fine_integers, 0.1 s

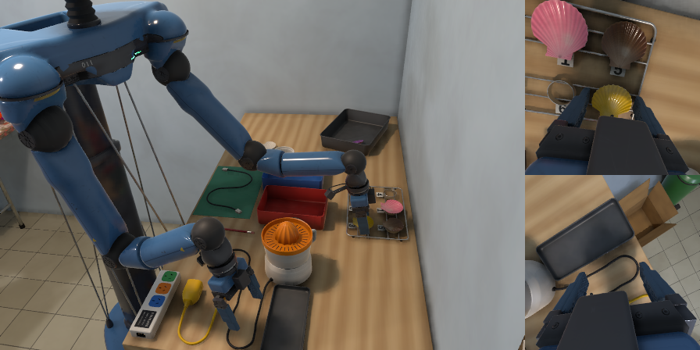R 546 -160 881, 34 0 -94, 0 -100 0, 94. L 670 340 826, 19 7 -98, 34 -94 0, 80. Base. Camera 968 -679 1700, -46 70 -55, 86 51 -7
54553,-16038,88075,30916,8,5447,9400,67021,33982,82648,-30443,-5343,-3153,7959,0,0,0

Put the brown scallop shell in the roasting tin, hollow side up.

54554,-16040,88077,30919,7,5449,9400,67031,33979,83089,-30442,-5343,-3180,7959,8,-2,-4
